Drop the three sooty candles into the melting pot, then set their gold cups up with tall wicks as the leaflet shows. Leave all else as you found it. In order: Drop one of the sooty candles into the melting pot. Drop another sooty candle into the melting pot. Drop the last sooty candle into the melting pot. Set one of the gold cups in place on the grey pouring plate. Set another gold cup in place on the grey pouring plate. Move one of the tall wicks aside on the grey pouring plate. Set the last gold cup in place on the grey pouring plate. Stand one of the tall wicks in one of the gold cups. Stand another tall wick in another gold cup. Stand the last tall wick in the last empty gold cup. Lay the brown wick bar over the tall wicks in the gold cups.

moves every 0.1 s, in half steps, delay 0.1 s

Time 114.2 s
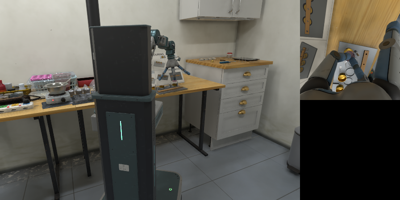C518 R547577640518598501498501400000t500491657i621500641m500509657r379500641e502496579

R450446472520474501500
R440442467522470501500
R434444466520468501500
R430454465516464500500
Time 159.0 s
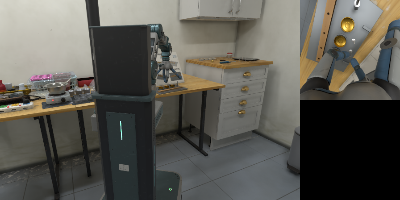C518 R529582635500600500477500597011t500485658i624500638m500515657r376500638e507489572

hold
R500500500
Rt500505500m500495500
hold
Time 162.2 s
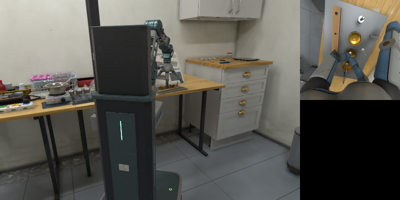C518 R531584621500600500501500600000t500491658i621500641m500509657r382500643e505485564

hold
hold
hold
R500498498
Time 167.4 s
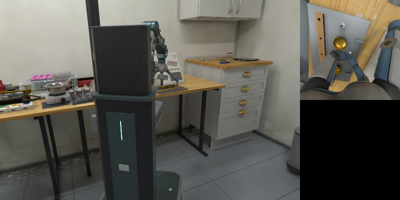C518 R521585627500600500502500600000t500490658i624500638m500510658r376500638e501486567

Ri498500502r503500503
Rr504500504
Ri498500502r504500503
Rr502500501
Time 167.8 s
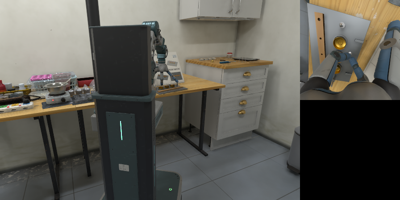C518 R521585627500600500502500600000t500491658i622500640m500509657r379500640e501486567

hold
R500488500r501500501
R500468498
R499456482500502500500
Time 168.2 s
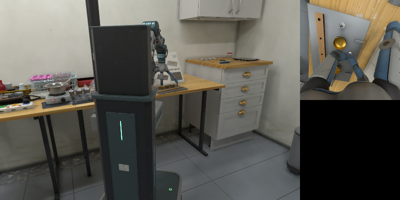C518 R521584627500600500502500600000t500491658i621500641m500509657r381500642e501486567

R495456455
R491478440
R492512444
R496536461
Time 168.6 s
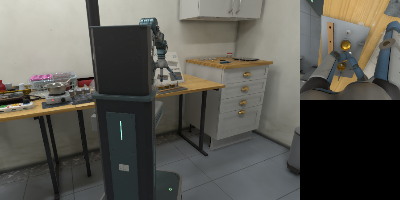C518 R520576620500600500503500600000t500491657i621500641m500509657r382500643e498481557

R497540481
R499530494
hold
hold
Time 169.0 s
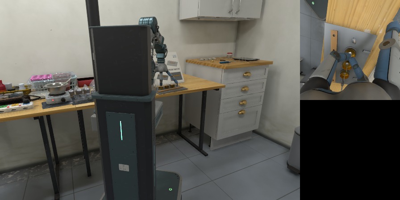C518 R519583615500600500503500600000t500491657i621500641m500509657r382500643e498481557

hold
R500500500
R498502500
hold
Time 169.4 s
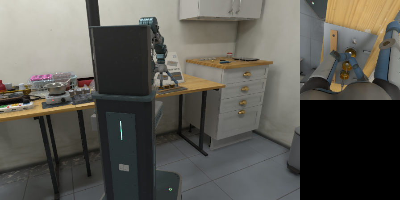C518 R519584614500600500503500600000t500491657i621500641m500509657r382500643e498481557

R500504500
hold
hold
hold
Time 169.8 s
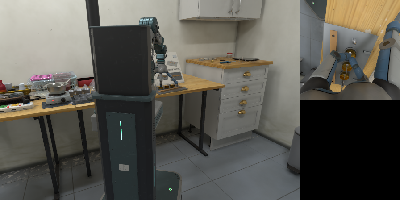C518 R519584614500600500503500600000t500491657i621500641m500509657r382500643e498481557

Rm500499499
Rt500501500m500499500
Rt500499500m500501500
Rt500496500m500503500
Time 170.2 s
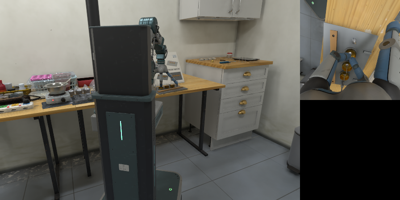C518 R519584614500600500503500600000t500491658i621500641m500510657r382500643e498481557

Rt500495500m500505500
Rm500504500r499500499
Ri502500498r497500497
Rr496500496
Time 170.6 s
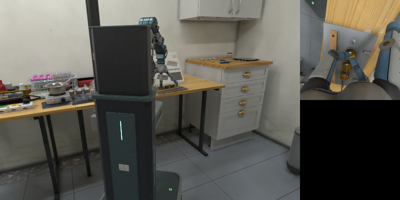C518 R519584614500600500503500600008t500486658i621500641m500514658r382500643e498481557

Ri502500498r496500496
Rr497500497
Ri501500499r498500499
hold
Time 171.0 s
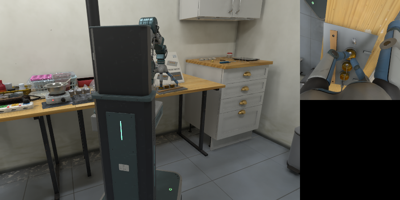C518 R519584614500600500503500600010t500486658i623500639m500514658r377500639e498481557

Ri501500499r499500500
hold
R500492500
R500480500
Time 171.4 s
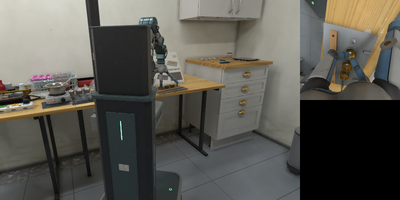C518 R519584614500600500503500600010t500486658i624500638m500514658r376500638e498481557

R500464500
R500452500
R500452498
R500462498
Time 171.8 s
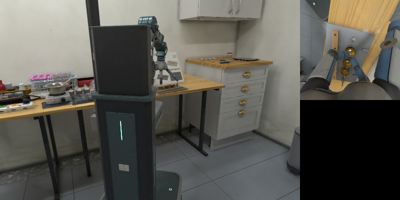C518 R519578614500600500503500600010t500486658i624500638m500514658r376500638e497480554

R500476500
hold
R500498500
hold
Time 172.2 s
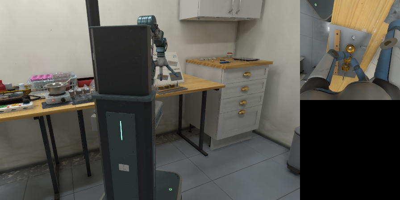C518 R519572614500600500503500600010t500486658i624500638m500514658r376500638e496479552

hold
Rt500496501i499500501m500504501r502500501
Rt500477507i492500507m500523507r509500507
Rt500455508i481500514m500551507r519500514
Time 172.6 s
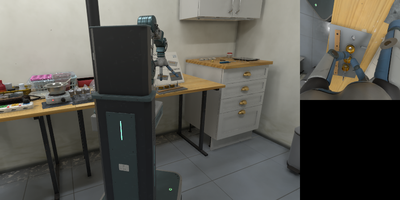C518 R519572614500600500503500600011t500485658i624500638m500515658r376500638e496479552

Rt500442502i474500517m500566501r525500516
Rt500448494i477500513m500557493r522500513
Rt500465492
Rt500483494
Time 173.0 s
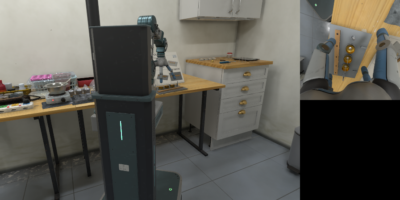C518 R519572614500600500503500600136t500423663i600500655m500578663r400500655e496479552

hold
Ri499500500
R512500498500504500500t500511500i488500500m500489500r513500500
R533500493500508500500t500512500i488500500m500488500
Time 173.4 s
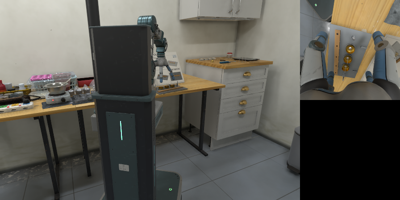C518 R519572614500600500503500600161t500407657i594500658m500593657r406500658e496479552

R561502485500514500500t500511499i489500499m500489499r510500499
R582504480502518500500t500510499i490500499m500490499r510500499
R580514482502518500500t500512500i489500500m500489500r511500500
R555526486500512500500t500513500i488500500m500487500r512500500
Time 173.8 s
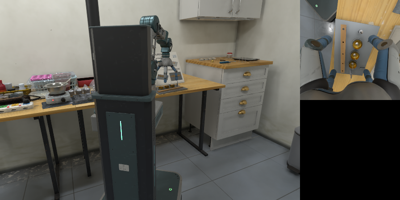C518 R530572612500600500512500599138t500422657i579500658m500579657r420500658e501480551

R525528494t500513500i488500500m500487500r512500500
Rt500512500i488500500m500488500r512500500
Rt500512500i488500500m500488500r512500500
R500500500t500512500i488500500m500488500r512500500
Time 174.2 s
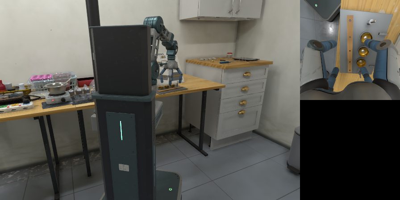C518 R538577610500600500517500599106t500439657i565500658m500564657r435500658e506481553

Rt500512500i488500500m500488500r512500500
Rt500512500i488500500m500488500r512500500
Rt500512500i488500500m500488500r512500500
Rt500512500i488500500m500488500r512500500
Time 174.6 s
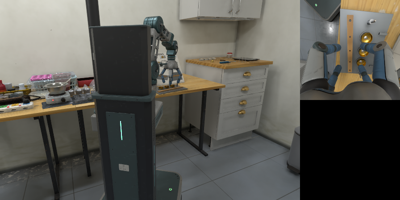C518 R538577610500600500517500599077t500454657i551500658m500550658r449500658e506481553

Rt500512500i487500500m500488500r513500500
Rt500512500i487500500m500488500r513500500
Rt500505500i487500500m500488500r513500500
Rt500505500i494500500m500495500r506500500
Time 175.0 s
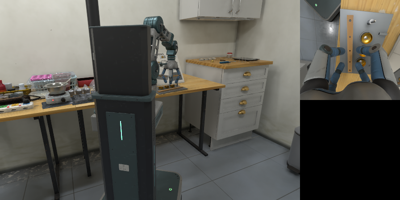C518 R538577610500600500517500599047t500469658i536500658m500535658r464500658e506481553

Ri494500500m500495500r506500500
Rt500502499i497500499m500498499r503500499
Rt500501500i497500500m500497500r503500500
hold
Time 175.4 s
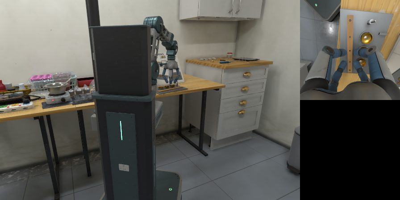C518 R538577610500600500517500599035t500474657i527500658m500528657r473500658e506481553

Rr501500500
R500506500
R500520500
R500534500500502500500
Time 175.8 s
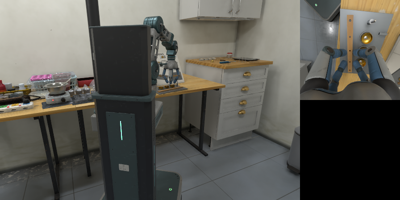C518 R538577610500600500517500599033t500474658i526500658m500526658r474500658e506481553

R500542500
R500540498
R500534500
R500524500
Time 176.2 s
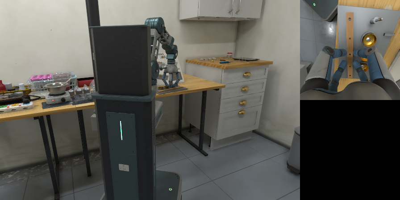C518 R538585610500600500518500598033t500474658i526500658m500526658r474500658e507482557

R498512500
hold
hold
Rt500505500i494500500m500495500r505500500
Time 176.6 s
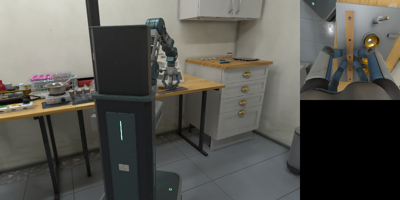C518 R538589610500600500518500598033t500474658i526500658m500526658r474500658e508483558

hold
Rt500505500i494500500m500495500r505500500
Rt500505500i494500500m500495500r505500500
Rt500505500i494500500m500495500r505500500
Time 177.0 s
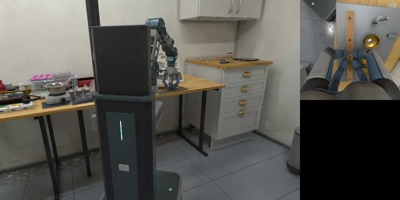C518 R538588610500600500518500598024t500479658i521500658m500522658r478500658e508482558

Ri493500500m500495500r505500500
Rt500503499i496500498m500498499r502500499
R502502500t500506497i492500496m500494497r506500497
Rt500509495i487500493m500489494r511500494
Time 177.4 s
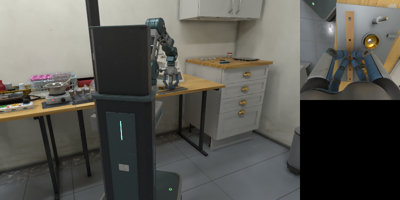C518 R538588610500600500518500598019t500481659i519500659m500519658r481500659e508482558

Rt500510495i485500492m500487493r514500493
hold
R500500500
R500486500
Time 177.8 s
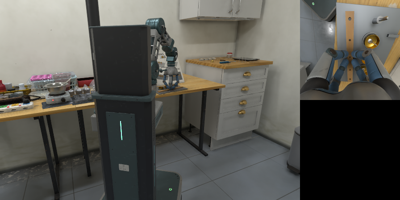C518 R538588610500600500518500598019t500481658i519500659m500519658r481500658e508482558

R500468502
R497450506
R492442513500502500500
R481454534500506500500
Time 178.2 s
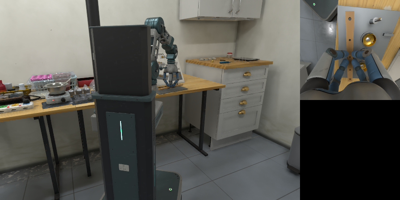C518 R538582610500600500518500598019t500481658i519500659m500519658r481500658e507481555

R468472552500510500500
R468488552500510500500
R476496539500508500500
R489500521
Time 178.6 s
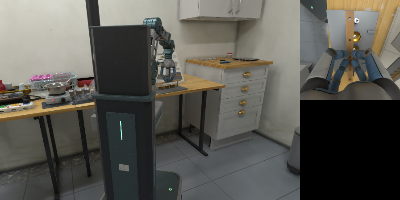C518 R532575619500600500524500597019t500481658i519500659m500519658r481500658e504482558

R497500508
hold
hold
hold
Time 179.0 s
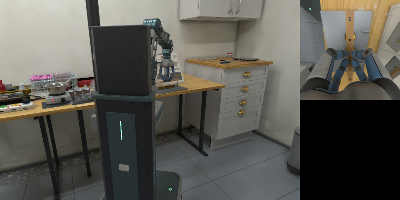C518 R531575621500600500525500597019t500481658i519500659m500519658r481500658e504483560

R500502500
R500504500
R500506500
R500510500
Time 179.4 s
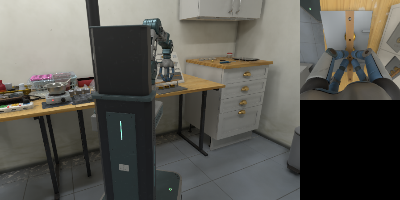C518 R531576621500600500525500597019t500481658i519500659m500519658r481500658e504483560

R500512500
R500512500
R502512500
R502512500
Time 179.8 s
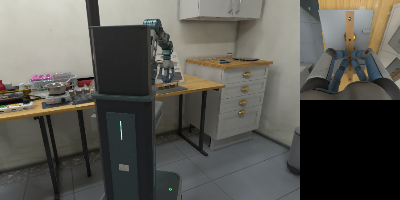C518 R531578621500600500525500597019t500481658i519500659m500519658r481500658e504483561

R502512500
R502512500
R500512500
R500512500
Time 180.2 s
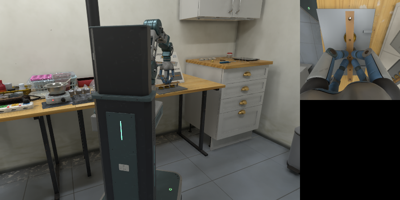C518 R531580621500600500525500597019t500481658i519500659m500519658r481500658e504484562

R500508500
R500504500
hold
hold
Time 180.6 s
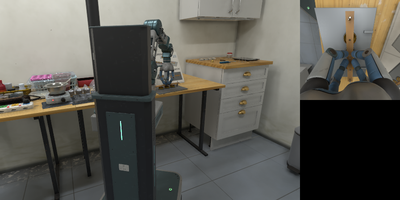C518 R531582621500600500525500597019t500481658i519500659m500519658r481500658e505484563

Rr513500493
Rt500507496i489500494m500491495r509500495
Rt500499498i499500497m500500498r500500498
Rt500494500i506500499m500506500r494500500
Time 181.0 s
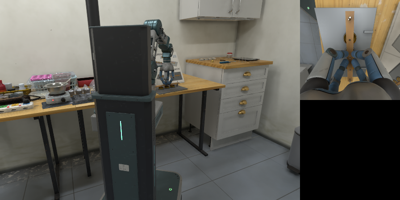C518 R531582621500600500525500597020t500481658i519500658m500519658r481500658e505484563

Rt500493500i508500499m500507500r492500500
Rm500507501
Ri504500500m500503500r497500500
hold
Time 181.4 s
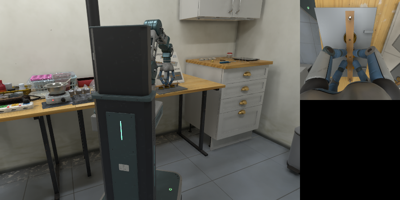C518 R531582621500600500525500597032t500474657i525500657m500525657r474500657e505484563

hold
hold
R500478500t500497500i503500500m500503500r497500500
R500456498t500494500i506500500m500507500r494500500
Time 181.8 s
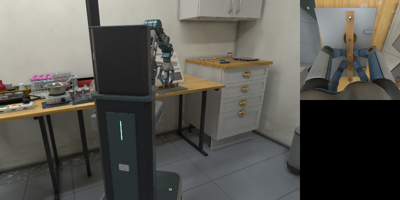C518 R531582621500600500525500597034t500474657i527500657m500526657r474500657e505484563

R497434491504500499500t500488500i511500500m500512500r488500500e478486468
R494426485509500497500t500495500i505500500m500506500r494500500
R485422467517500492500t500487500i514500500m500514500r486500500
R481426451526500490500t500495500i506500500m500506500r494500500
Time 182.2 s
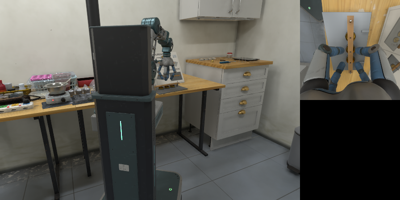C518 R530570620501600503525496597053t500464657i535500657m500536657r465500657e501481556

R476430442532500489500t500485500i516500500m500516500r484500500
R476436442532500489500t500495500i505500500m500505500r495500500
R476442442530500488500t500486500i515500500m500514500r486500500
R478446444528500488500t500495500i505500500m500505500r495500500
